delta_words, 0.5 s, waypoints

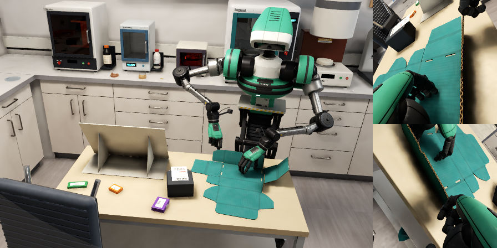R 191 923 1592, -7 97 23, 24 24 -94, 28, tips 16 17 107, 16 77 108, 6 43 74, -10 40 66, -21 39 59. L 351 961 1423, -1 100 0, 95 1 33, 64, tips 15 -6 124, 21 -84 126, 4 -86 125, -13 -88 121, -27 -89 109. Base. Camera 1818, 1 45 89, 100 -3 0

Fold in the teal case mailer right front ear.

R left 9 down 12 near 66 tipnear 6 cw 7 tipright 1 close 1t500500500i500500500m500500500r500500500l501500499 L right 3 down 19 away 1 tipaway 1 tipright 1 open 7t500498501i500489499m500494501r500500500l500500500 B500500500
